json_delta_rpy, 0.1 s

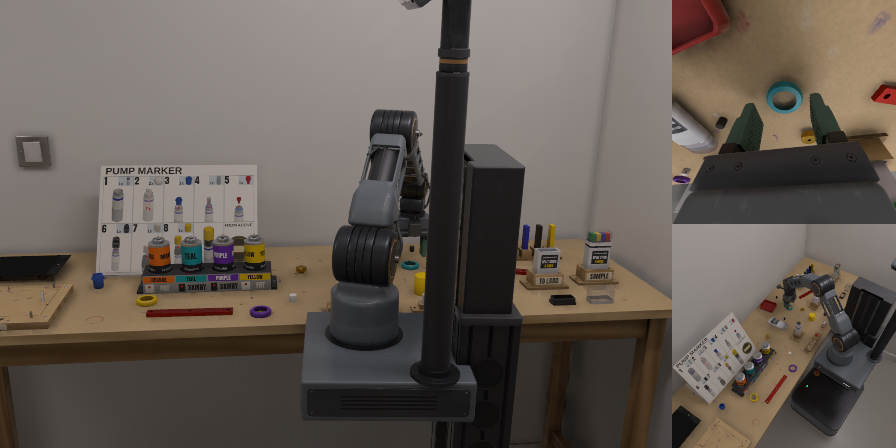R -90 -498 45, 0 0 -100, -99 -11 0, 59. Base. Camera 131 1247 647, -1 -96 -29, -100 1 1

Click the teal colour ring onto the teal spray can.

{"arm": {"position": {"x": -0.1, "y": 0.2, "z": -8.1}}}
